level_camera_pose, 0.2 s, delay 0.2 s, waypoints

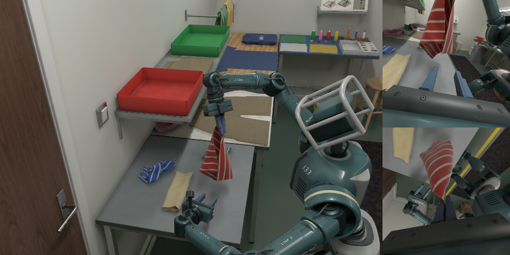R 107 736 1215, 19 92 -34, 88 0 47, 2. L 46 952 1055, 47 19 86, 88 -1 -47, 40. Base. Camera 1095, -1 51 86, 100 3 0
R527684554519592466588500547002 L511738514547519586588499453040 B500500500

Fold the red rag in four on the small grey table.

R527684554518592465589500546000 L511738519555518582583499444040
